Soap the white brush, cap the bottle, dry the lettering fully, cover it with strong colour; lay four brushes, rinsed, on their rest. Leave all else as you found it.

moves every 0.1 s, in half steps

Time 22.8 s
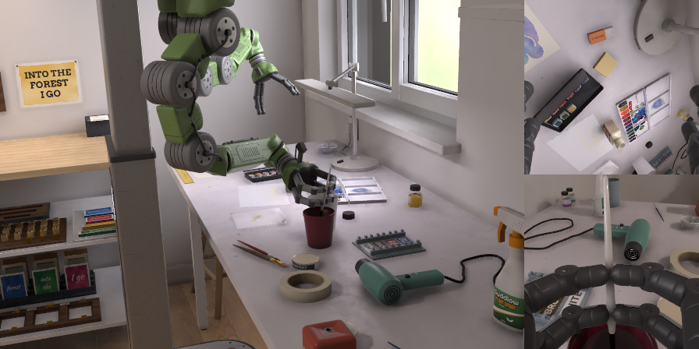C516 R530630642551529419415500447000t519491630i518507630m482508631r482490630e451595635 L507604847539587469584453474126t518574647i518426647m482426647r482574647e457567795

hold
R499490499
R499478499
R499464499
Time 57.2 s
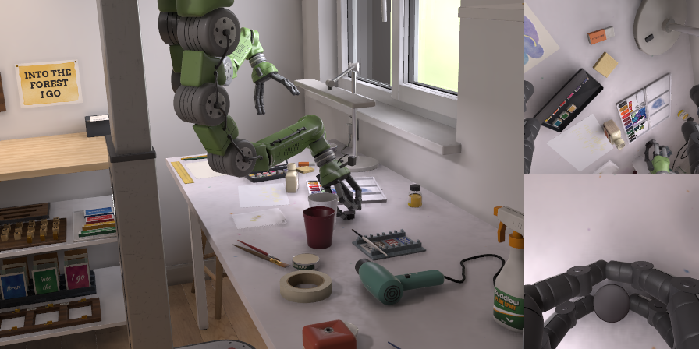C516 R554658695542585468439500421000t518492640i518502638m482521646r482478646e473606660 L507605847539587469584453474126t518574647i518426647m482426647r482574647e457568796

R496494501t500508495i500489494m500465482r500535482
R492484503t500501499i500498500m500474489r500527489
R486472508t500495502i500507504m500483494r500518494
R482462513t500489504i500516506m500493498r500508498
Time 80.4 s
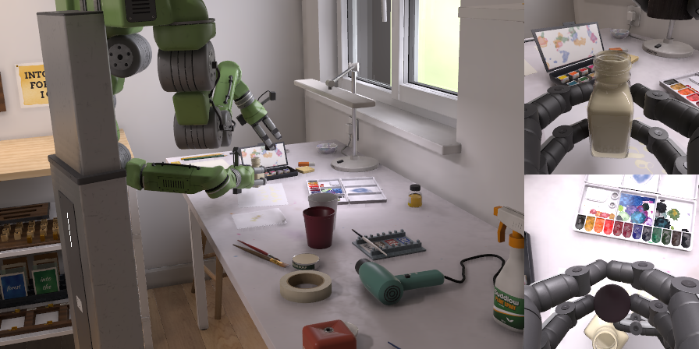C516 R502621760552585511521500402000t519491640i518503638m482522645r482478646e461592681 L485645757542517589591500458027t518521645i518478646m482477646r482522646e385618711

R486502497t500487505i500517507m500493499r500507499
R475504497t500486505i500519507m500497500r500502500
R466506497t500502499i500498499m500480493r500519493
R460508497t500521490i500474485m500463481r500537481
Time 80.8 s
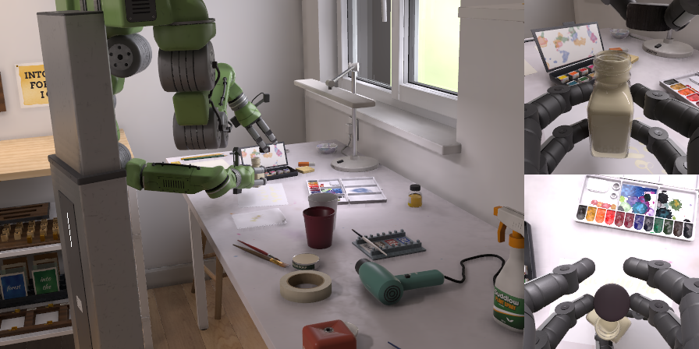C516 R496622760552585511521500402015t519482644i518514643m482522646r482478646e458593680 L485645757542517589591500458027t518521645i518478646m482477646r482522646e385618711

R460510497t500530484i500461475m500454471r500546471
R470512499t500521488i500472481
R482512499t500512493i500483490m500458475r500542475
R492508497t500506497i500492496m500466483r500534483
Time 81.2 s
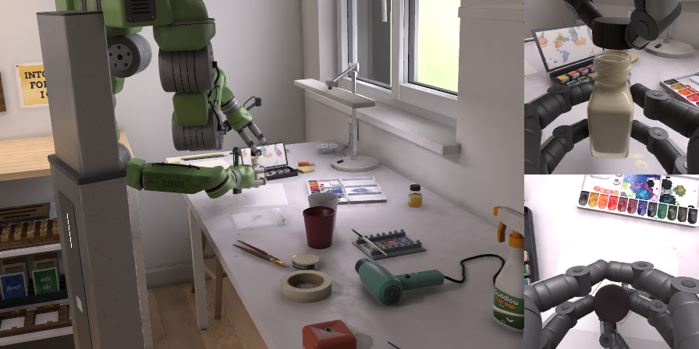C516 R490625761552585511521500402000t519492640i518502637m482521646r482478646e456594680 L485645757542517589591500458027t518521645i518478646m482477646r482522646e385618711

R497506497t500499500i500500501m500475489r500526489
Rt500493503i500509505m500484495r500516495
Rt500487505i500517508m500494499r500506499
Rt500487505i500519507m500497500r500502500
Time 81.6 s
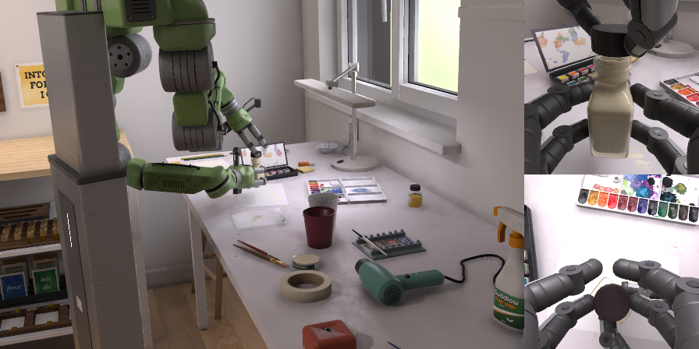C516 R490626761552585511521500402014t519483644i518513643m482522646r482477646e455594679 L485645757542517589591500458027t518521645i518478646m482477646r482522646e385618711

Rt500502499i500497498m500480493r500520493
Rt500521490i500473484m500463481r500537481
R499500496t500530484i500461474m500454471r500547471
R499502496t500521488i500472481
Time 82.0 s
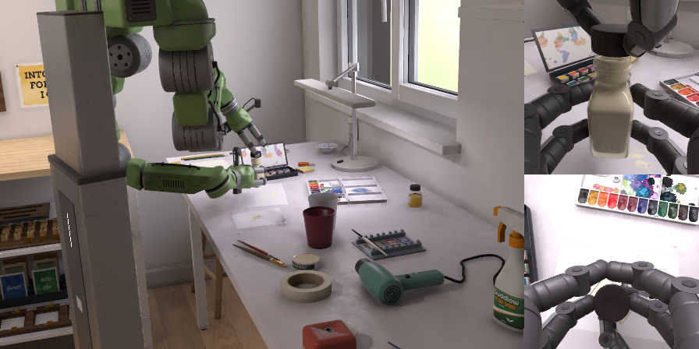C516 R490626760552585511521500402000t519492639i518502637m482521646r482479646e455594679 L485645757542518589591500458027t518521645i518478646m482477646r482522646e385618711

R499504499t500512494i500484491m500458476r500542476
R499506499t500506497i500492497m500466483r500534483
R500506497t500499500i500500501m500474489r500525489
R500504497t500493503i500509505m500484495r500516495
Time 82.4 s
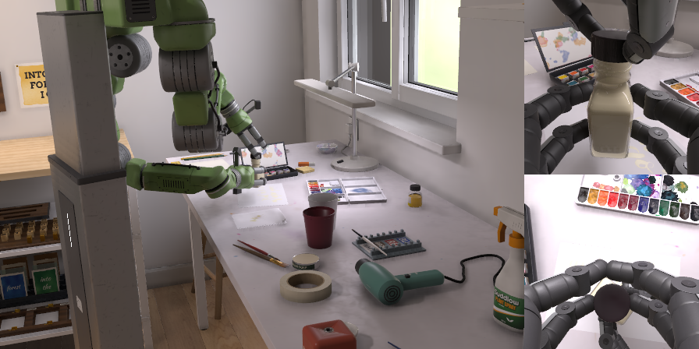C516 R490627761552585511521500402000t519490640i518503638m482521646r482478646e455595679 L485645757542518589591500458027t518521645i518478646m482477646r482522646e385618711

R499506496t500487505i500518507m500494499r500506499
R499506496t500487505i500519507m500498500r500503500
R499506496t500502499i500498499m500482493r500519493
Rt500520491i500474486m500464482r500536482
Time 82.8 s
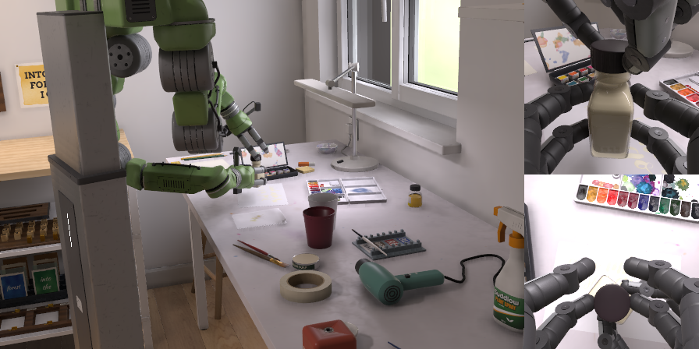C516 R490629760552585511521500402016t519482644i518515643m482522646r482478646e455595679 L485645757542518589591500458027t518521645i518478646m482477646r482522646e385618710

Rt500530484i500461474m500454471r500546471
Rt500522488i500471480
Rt500512493i500483490m500458476r500542476
Rt499506497i500491496m500466483r500534483
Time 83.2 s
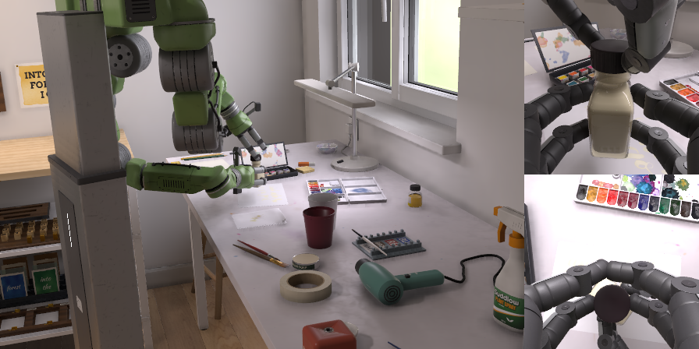C516 R490629760552585511521500402000t519492640i518502637m482521646r482479646e455595679 L485645757542518589591500458027t518521645i518478646m482477646r482522646e385618711

Rt500499500i500500501m500474490r500525490
Rt500493502i500508504m500484494r500516494
R501496499t500487505i500517507m500494499r500506499
Rt500486505i500519507m500497500r500503500
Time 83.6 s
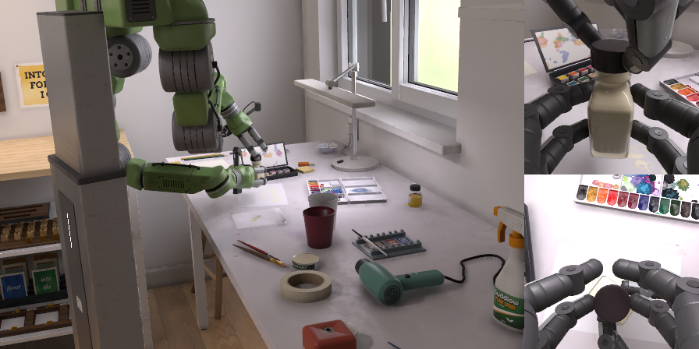C516 R490629760552585511521500402013t519483643i518512643m482523646r482478646e455595679 L485645757542518589591500458027t518521645i518478646m482477646r482522646e385618711

Rt500502499i500499499m500481493r500519493
Rt500520491i500474486m500464482r500536482
Rt500530484i500461474m500454471r500546471 L497498497501500499500
Rt500522488i500471480
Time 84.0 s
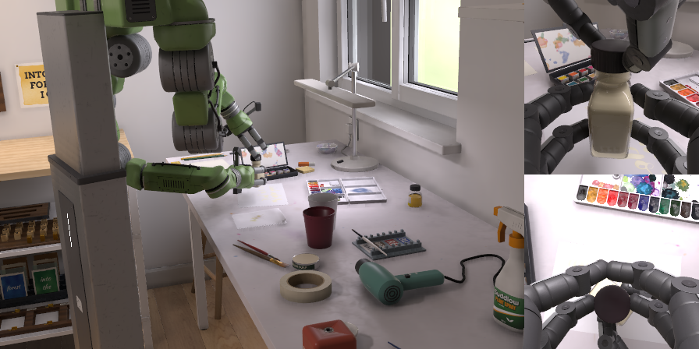C516 R490629760552585511521500402000t519492639i518502637m482521646r482479646e455595679 L485645757542517589591500458027t518521645i518478646m482477646r482522646e385618711

Rt500514492i500481487m500456474r500543474
Rt500502499i500495498m500470486r500530486
Rt500484505i500518508m500494498r500506498
Rt500474507i500532510m500509501r500491501
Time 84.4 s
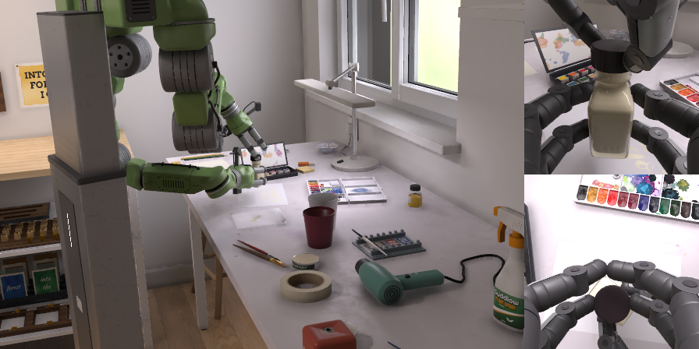C516 R490629760552585511521500402006t519485642i518508641m482523646r482478646e455595679 L485645757542517589591500458027t518521645i518478646m482477646r482522646e385618711

Rt500476506m500510501r500490501
Rm500510501r500489501 L500498497
Rt500496500i500507500m500505500r500494500
Rt500501500i500501500m500501500r500499500
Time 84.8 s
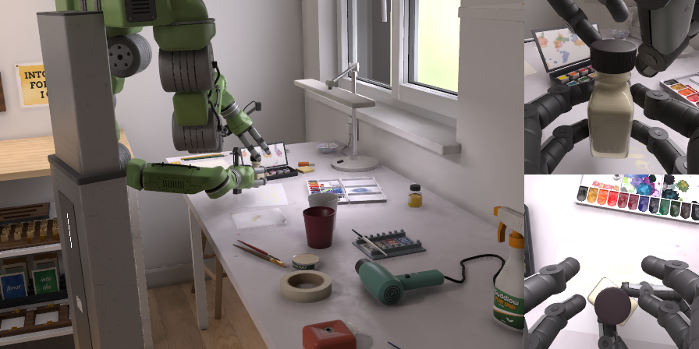C516 R490628760552585511521500402051t519466646i518533647m482532647r482468647e456595679 L485645757542517589591500458027t518521645i518478646m482477646r482522646e385618711

hold
Ri500499500
R497500497499498501500
R497500497497498508500i500499500
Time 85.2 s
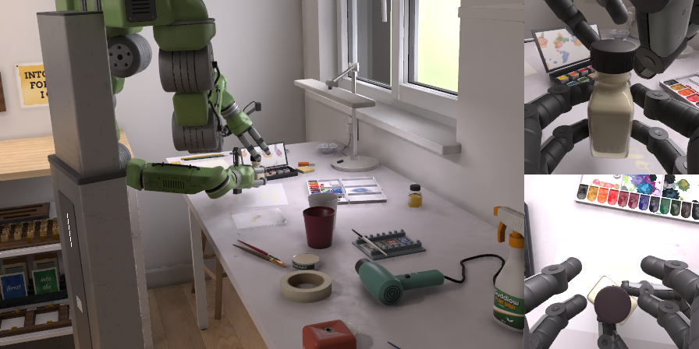C516 R490629760551586511522499402049t519468647i518533647m482531647r482469647e456595679 L485645757542517589591500458027t518521645i518478646m482477646r482522646e385618711

R497500497497500520500t500501500
R497502497493502535500i500498500
R496504496489500545500
R494504497489494551500
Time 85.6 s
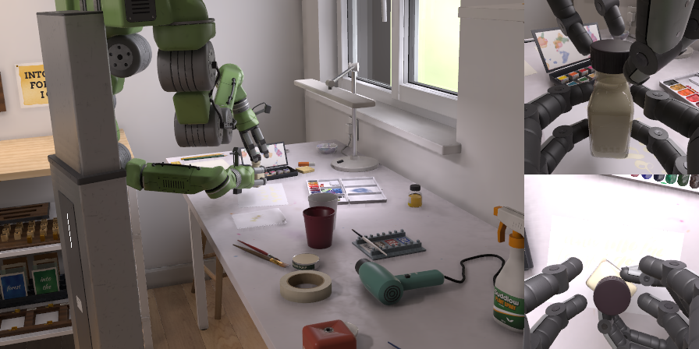C516 R488630760525597505522499402046t519469647i518531647m482531647r482469647e461590683 L485645757542517589591500458027t518521645i518478646m482477646r482522646e385618711

R494504497489484548500
R496502496489466537500
R496500496490446524500
R497498497496428513500
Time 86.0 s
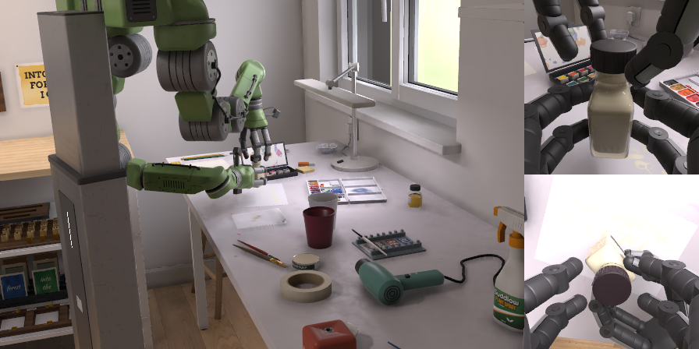C516 R487631760501600499551499414046t519469647i518531647m482531647r482469647e469584686 L485645757542517589591500458027t518521645i518478646m482477646r482522646e385618711

R500498497499418504500
R500500497500414500500
R500498497501414499500
R499498496500420500500
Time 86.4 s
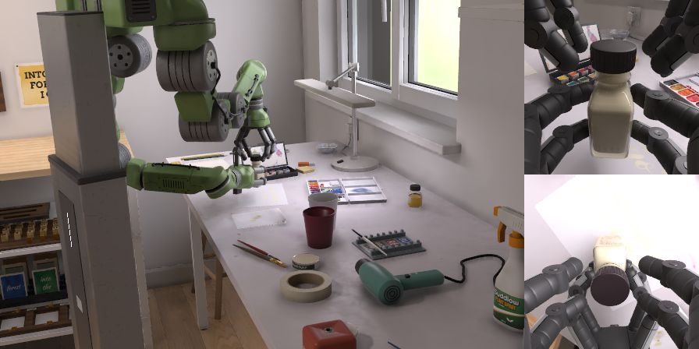C516 R487631760501600500593499462046t519469647i518531647m482531647r482469647e469581686 L485645757542517589591500458027t518521645i518478646m482477646r482522646e385618711

R499498496500432500500
R499498499501450501500
R499498499500468500500
R500498497500486500500
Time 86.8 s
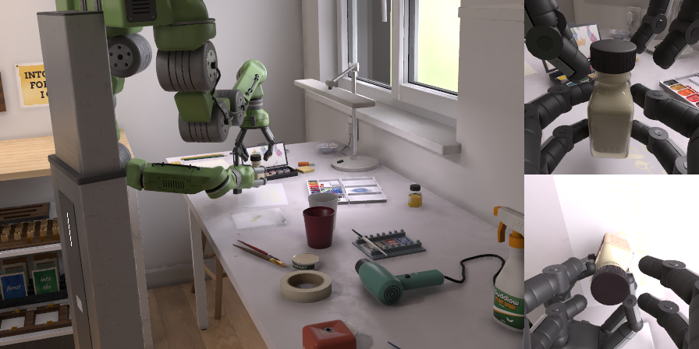C516 R487631760500600500600500495046t519469647i518531647m482531647r482469647e469579686 L485645757542517589591500458027t518521645i518478646m482477646r482522646e385618711

hold
hold
Rt500501500i500498500m500499500r500501500
Rt500507500i500493500m500493500r500507500
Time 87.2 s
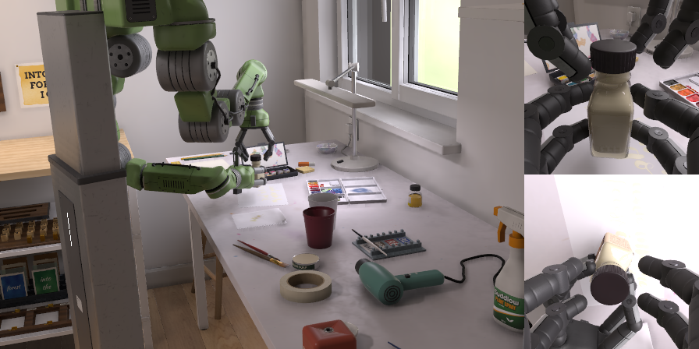C516 R487631760500600500600500495045t519469647i518530647m482531647r482469647e469579685 L485645757542517589591500458027t518521645i518478646m482477646r482522646e385618711

Rt500512500i500487500m500488500r500512500
Rt500512500i500487500m500488500r500512500
Rt500512500i500487500m500488500r500512500
Rt500505500i500494499m500495500r500505500
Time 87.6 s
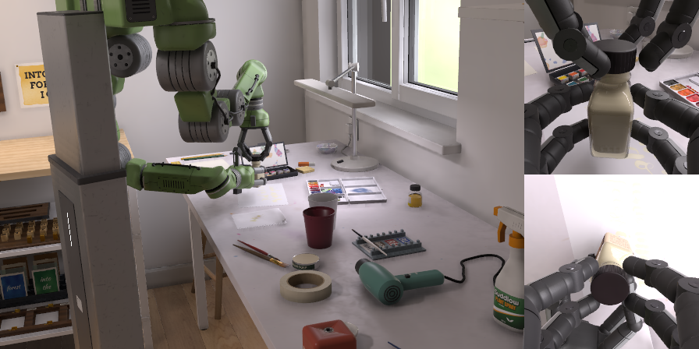C516 R487631760500600500600500495016t519484647i518516647m482518647r482482647e469579685 L485645757542517589591500458027t518521645i518478646m482477646r482522646e385618711

Rt500505500i500495499m500495500r500505500
Rt500506497i500490496m500491496r500510496
Rt500514494i500480491m500480491r500521491
Rt500515493i500477489m500478490r500523489
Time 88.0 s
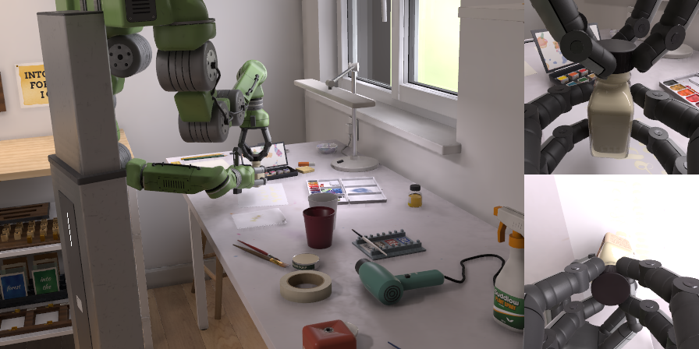C516 R487631760500600500600500495007t519488645i518511645m482513645r482486646e469579685 L485645757542517589591500458027t518521645i518478646m482477646r482522646e385618711

Rt499515493i500477489m500478490r500523489
Rt499515493i500477488m500478489r500524488
hold
Ri500479489m500480490r500523489
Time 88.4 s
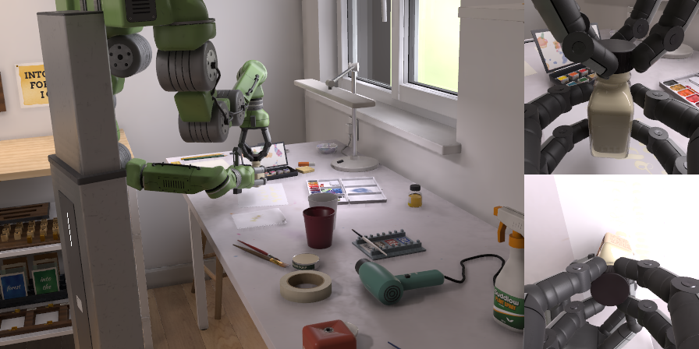C516 R487631760500600500600500495005t519489645i518510645m482512645r482486646e469579685 L485645757542517589591500458027t518521645i518478646m482477646r482522646e385618711

Rt499513493
hold
R500498497500530500500
R500500497500572500500
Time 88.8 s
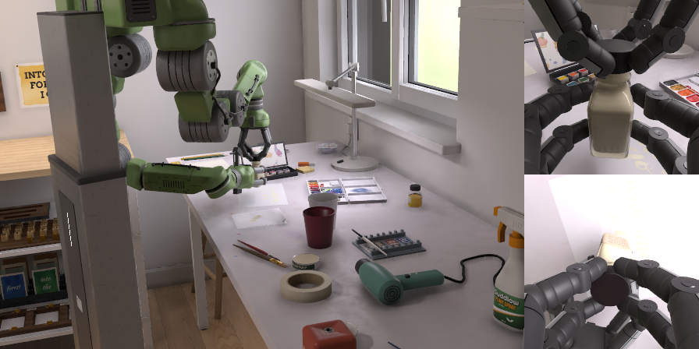C516 R487631760500600500598500478004t519489644i518510645m482512645r482486646e469580686 L485645757542517589591500458027t518521645i518478646m482477646r482522646e385618711

R500502497501596499500t499514493i500477487m500478488r500525487
R500502497501602499500t499516492i500474485m500475486r500528485
R499502496500604500500t499518490i500472483m500473484r500530483
R499502496500604500500
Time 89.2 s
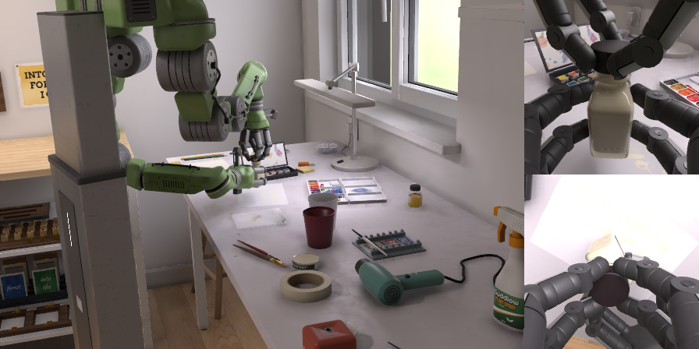C516 R487632759500600500554500416002t520491644i518509645m482511644r482486645e469583686 L485645757542517589591500458027t518521645i518478646m482477646r482522646e385618711

R497500497501602499500t499515492i500474485m500475486r500528485
R497500497501602499500m500474486r500529484
R499500499500602500500t498515492i500473484m500473485r500530484
R500502497500602500500
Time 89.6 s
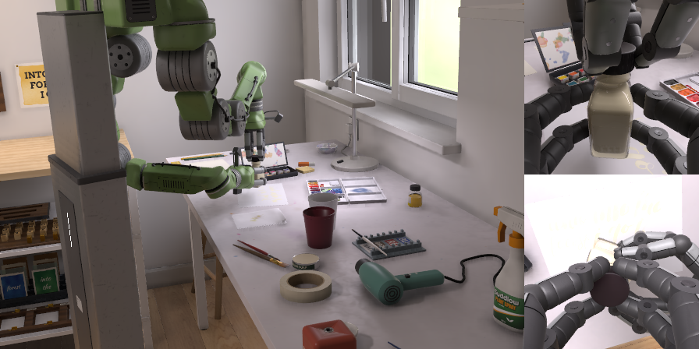C516 R487632759500600500481500402001t520492644i518509645m482511644r482486645e469586686 L485645757542517589591500458027t518521645i518478646m482477646r482522646e385618710

R500500497501602499500
R499500499501602499500
R499500499500604500500i500474485m500474486r500529484
R499500499500602500500
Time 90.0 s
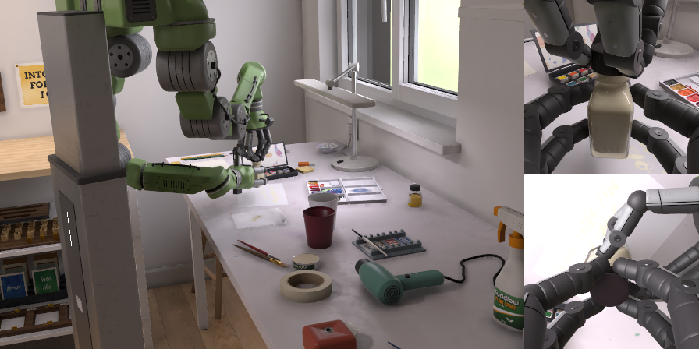C516 R487632760500600500417500444001t520492644i518509645m482511644r482486645e469589687 L485645757542517589591500458027t518521645i518478646m482477646r482522646e385618710

R500500497501602499500
R500500497501602499500
R500502497500602500500
R500502497500604500500
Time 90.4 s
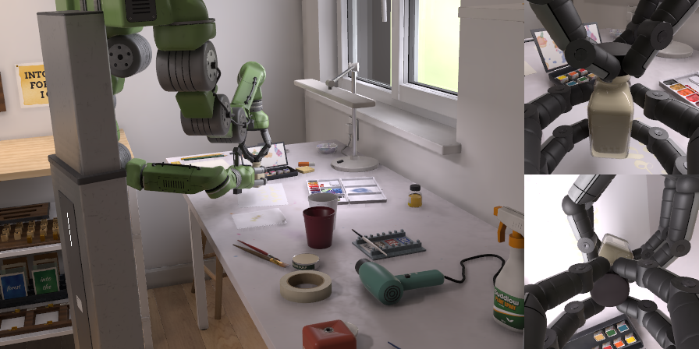C516 R486632760500600500401500517001t520492644i518509645m482511644r482486645e469591687 L486645757542517589590500457027t518521645i518478646m482477646r482522646e385618711

R500500497499604499500
R500500497499602499500
R501500499501602499500
R500500497501602499500
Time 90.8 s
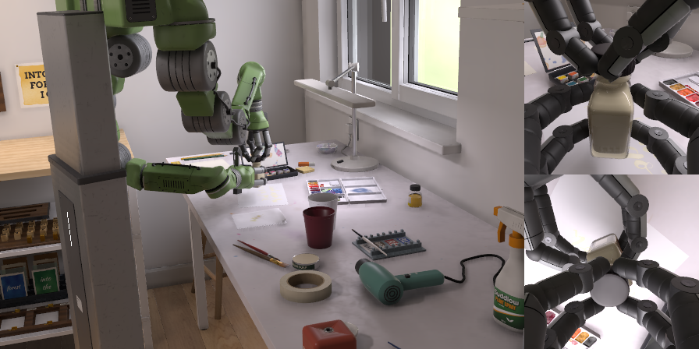C516 R486632760500600500442500581001t520492644i518509645m482511644r482486645e469593688 L486645757542517589590500457027t518521645i518478646m482477646r482522646e385618711

R500500497500604500500
R501502499500604500500
R500502497500602500500 Lt500468485i500545473m500547470r500454471
R500500497500602500500
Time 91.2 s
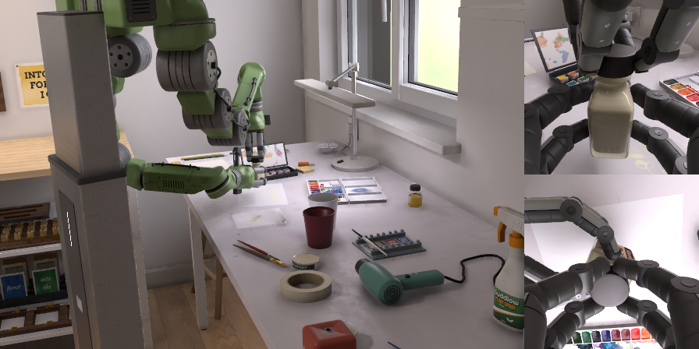C516 R487633760500600500515500599001t520492644i518509645m482511644r482486645e469593688 L485645757542517589591500458027t518521645i518478646m482477646r482522646e385618711

R501500496500602500500
R501500496500602500500
R499500496500572500500
R499500496500530500500
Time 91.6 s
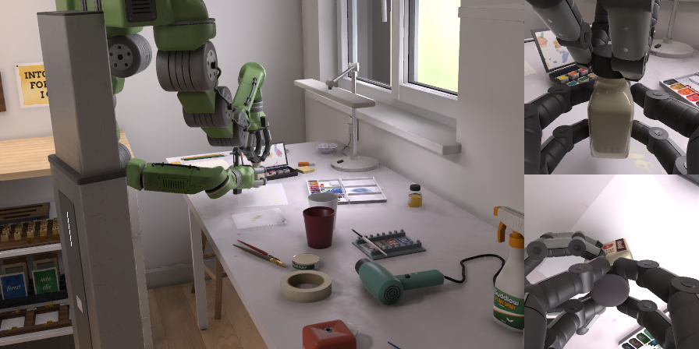C516 R487633760500600500569500572001t520492644i518509645m482511644r482486645e470594689 L485645757542517589591500458027t518521646i518478646m482477646r482522646e385618711

hold
hold
R499498496500500500500t499513493i500475486m500476487r500527486
Rt499505497i500486493m500486493r500517492
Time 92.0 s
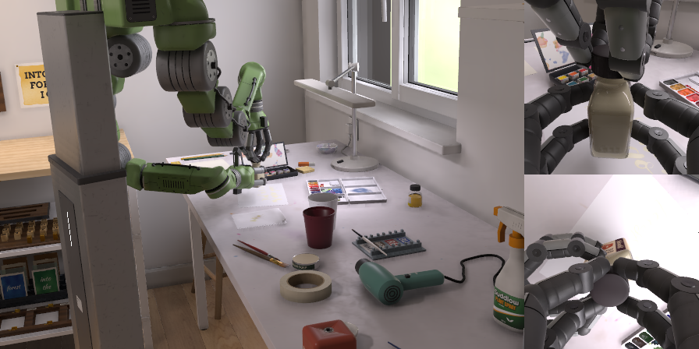C516 R487633760500600500570500571001t520492644i518509645m482511644r482486645e470594689 L485645757542517589591500457027t518521646i518478646m482477646r482522646e385618711

R499498496t499493502i500504500m500502500r500500499
R499496496500492500500t499486503i500514502m500512502r500491501
R499498496500458500500t499485503i500515502m500513502r500490501
R499498496500420500500t498486502i500515502m500513502r500490501
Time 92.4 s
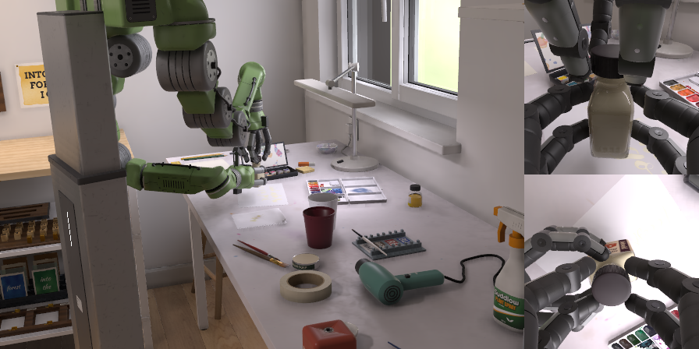C516 R487633760500600500553500585027t519478647i518521646m482521646r482479646e470594688 L485645757542517589591500458027t519521646i518478646m482477646r482522646e385618711

R500498497500404500500t499495501i500506501m500505501r500495501
R499496499500400500500t499500500i500501500r500499500
R499498499500400500500m500499500
R500498497500400500500t500502500m500499500r500501500
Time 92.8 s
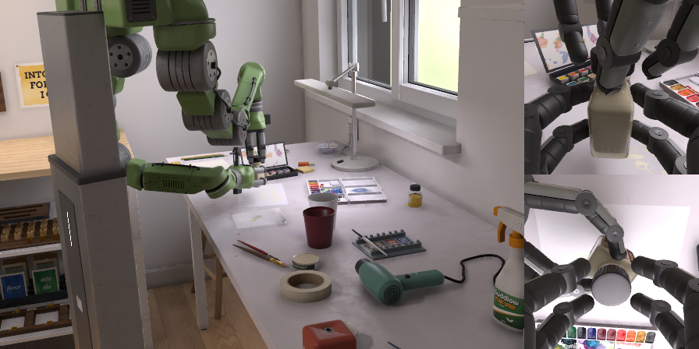C516 R487633760500600500480500598033t518475647i518524647m482524647r482476646e469593688 L485645757542517589591500458027t519521646i518478646m482477646r482522646e385618711

R500498497500400500500i500499500m500499500
R499498496500398500500
R499498496500398500500
R499498499499400501500
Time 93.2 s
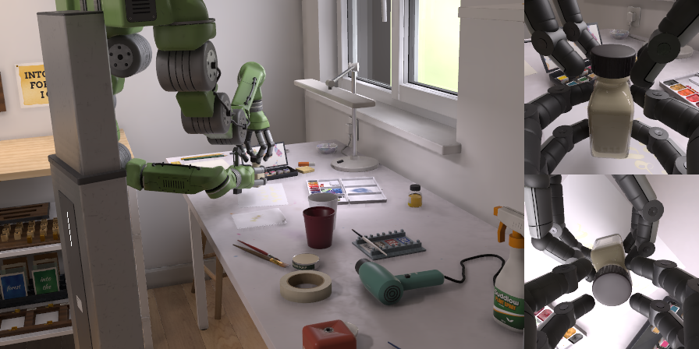C516 R487633760500600500417500557031t518476647i518524647m482524647r482476647e469592688 L485645757542517589591500458027t519521646i518478646m482477646r482522646e385618711

R499498499500400500500
R500496497500400500500
R499498496500398500500
R500498497500400500500
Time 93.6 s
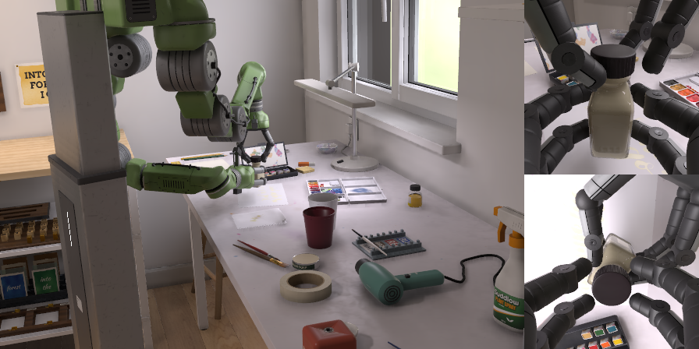C516 R487632760500600500401500484031t518476647i518524647m482524647r482476647e469590687 L485645757542517589591500458027t519521646i518478646m482477646r482522646e385618711

R500498497500400500500
R500498497500400500500
R500498497500400500500
R499498499500400500500
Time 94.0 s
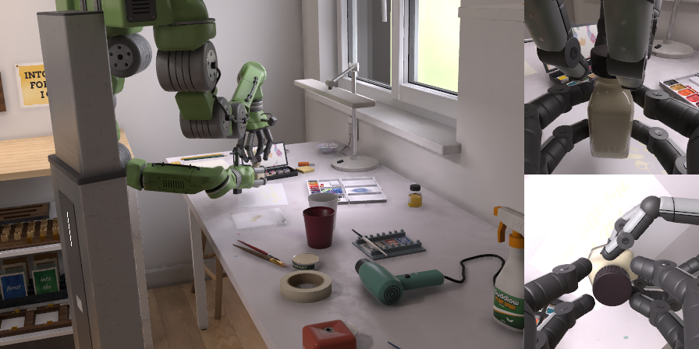C516 R487632760500600500440500420031t518476647i518524647m482524647r482476647e469588687 L485645757542517589591500458027t519521646i518478646m482477646r482522646e385618711

R497500497500398500500
R499498496500398500500
R500498497501400501500
R500498497501400501500
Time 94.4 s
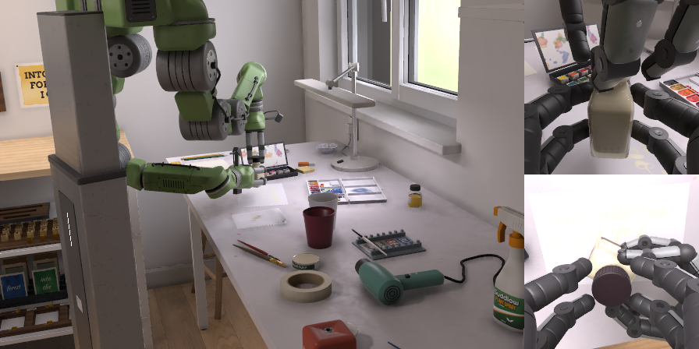C516 R487633760500600500512500401031t518476647i518524647m482524647r482476647e469586686 L485645757542517589591500458027t519521646i518478646m482477646r482522646e385618711

R500498497500400500500
R500498497500400500500
R497498497500398500500
R497498497500400500500
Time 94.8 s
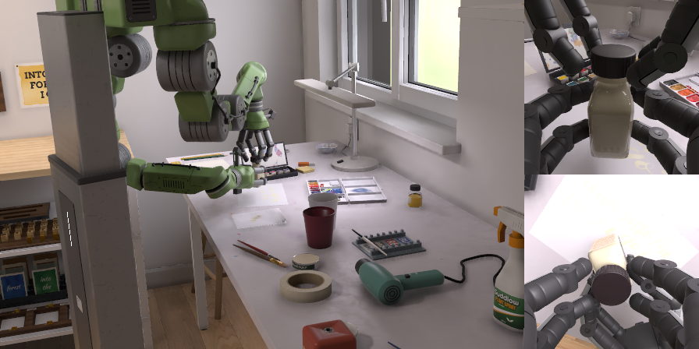C516 R487632760500600500577499437031t518476647i518524647m482524647r482476647e469583686 L485645757542517589591500458027t519521646i518478646m482477646r482522646e385618711

R500498497500400500500
R500498497500406500500
R500498497500442500500
R499498499501480501500
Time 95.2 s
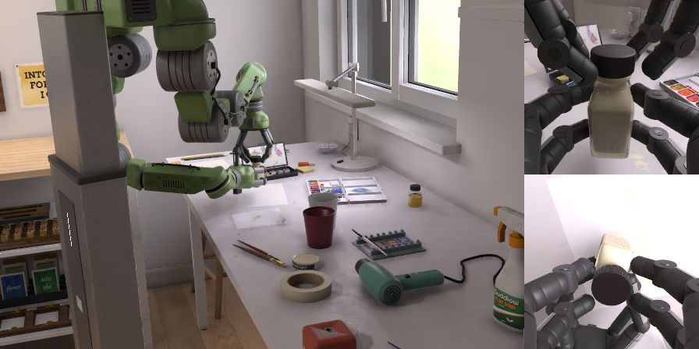C516 R487632760500600499599500486031t518476647i518524647m482524647r482476647e469580685 L485645757542517589591500458027t519521646i518478646m482477646r482522646e385618711

hold
hold
Rt500504500i500497500m500497500r500503500
Rt500506500i500492500m500491500r500508500
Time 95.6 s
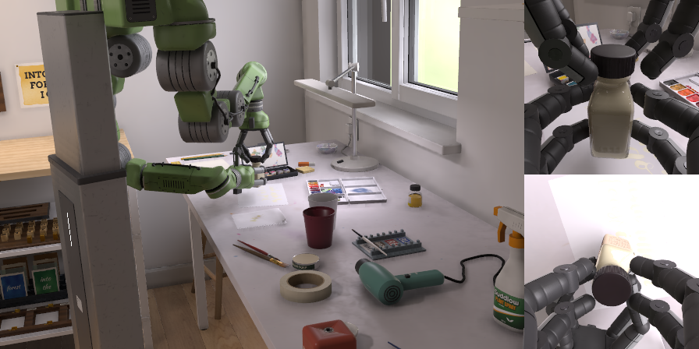C516 R487632760500600500599500486028t518478647i518523647m482522647r482477647e469580685 L485645757542517589591500458027t519521646i518478646m482477646r482522646e385618711

Rt500506500i500489500m500489500r500511500
Rt500506500i500495500m500495500r500505500
Rt500506500i500495500m500495500r500505500
Rt500508496i500490495m500489495r500511495
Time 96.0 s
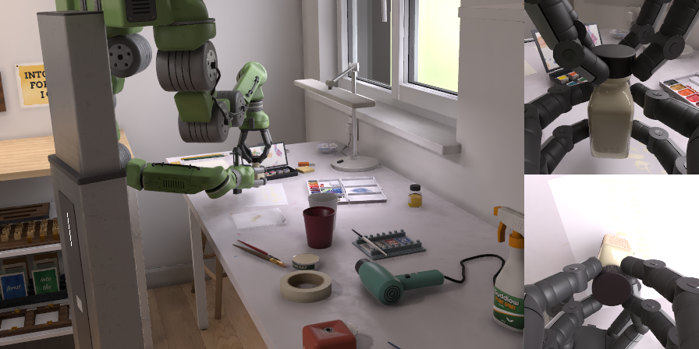C516 R487632760500600500599500486014t518485647i518515647m482516647r482484647e469580685 L485645757542517589591500458027t519521646i518478646m482477646r482522646e385618711

Rt500514493i500479490m500478489r500521490
Rr500520490
Rm500480490r500519491
Rt500516492i500478488m500475487r500524488
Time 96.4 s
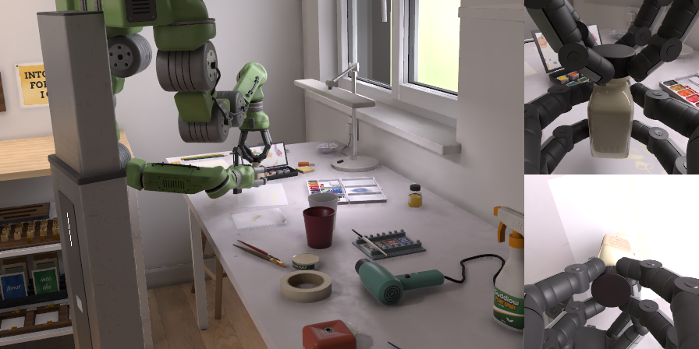C516 R487633760500600500599500486008t519487645i518512645m482513645r482487645e469580685 L485645757542517589591500458027t519521646i518478646m482477646r482522646e385618711

Rt500517491i500476487m500473486r500526486
Rt500518491i500475486m500472485r500527485
Ri500474485m500472484r500528484
Rm500472484
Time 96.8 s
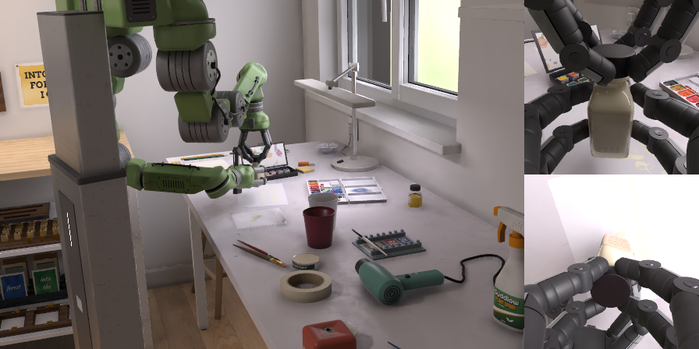C516 R487633760500600500599500486003t520491644i518510644m482512645r482488645e469580685 L485645757542517589591500458027t519521646i518478646m482477646r482522646e385618711

hold
hold
R497494497
hold
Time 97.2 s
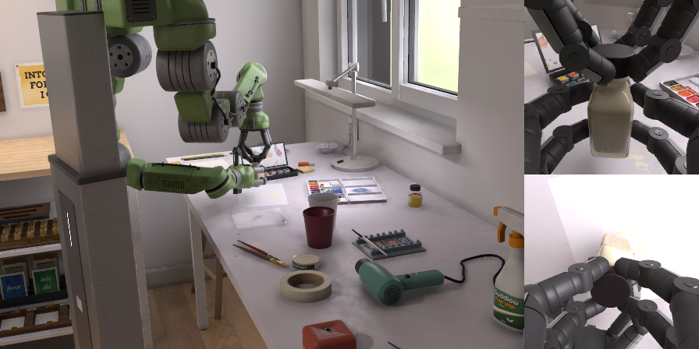C516 R487633760500600500599500486003t520491644i518510644m482511645r482488645e469580685 L485645757542517589591500458027t519521646i518478646m482477646r482522646e385618711

hold
R499496499500508500500t498516491i500472484m500470483r500530483
R499496499500546500500i500473484
R497498497501586499500m500471483r500529483
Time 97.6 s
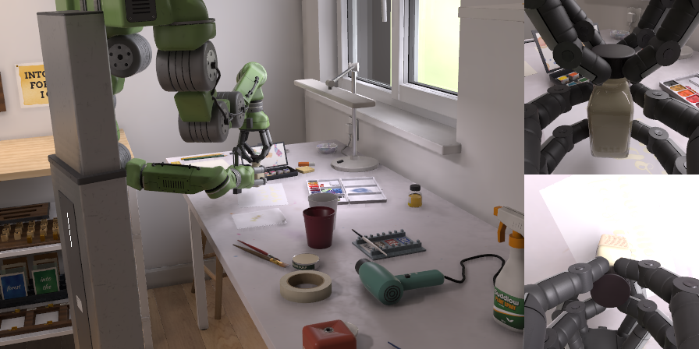C516 R487633760500600500593500463002t520491644i518510644m482511645r482488645e469580685 L485645757542517589591500458027t519521646i518478646m482477646r482522646e385618711

R497498497501604499500i500474485
R499500496500608500500
R499500496500610500500
R497500497501610499500
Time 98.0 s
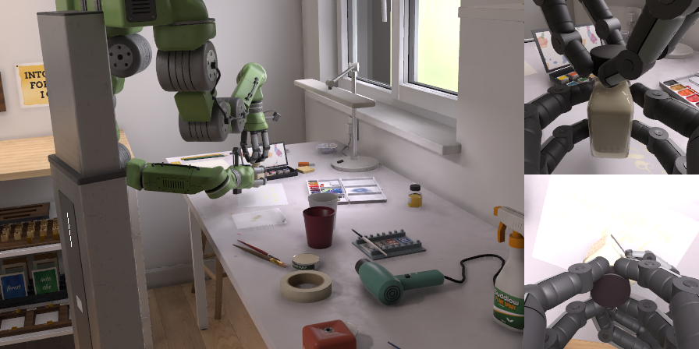C516 R487633759500600500537500407002t520491644i518510644m482511645r482488645e469584686 L485645757542517589591500458027t519521646i518478646m482477646r482522646e385618711

R497500497501608499500
R497502497500608500500
R497502497500610500500
R497500497500606500500
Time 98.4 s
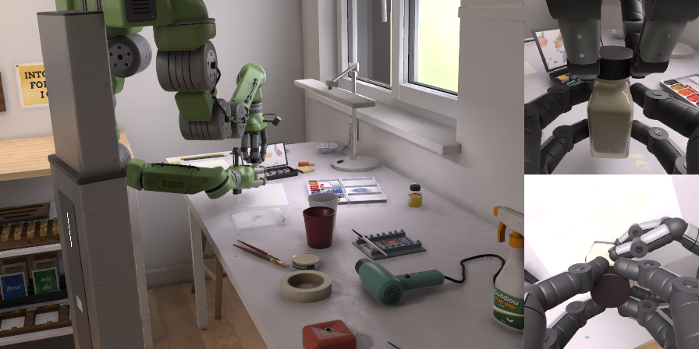C516 R486634760500600500457500410002t520491644i518510644m482511645r482488645e469588686 L485645757542517589591500458027t519521646i518478646m482477646r482522646e385618711

R499500499500592500500
R497502497500580500500
R497502497500574500500t498518490i500472483m500469482r500531482
R497500497500572500500
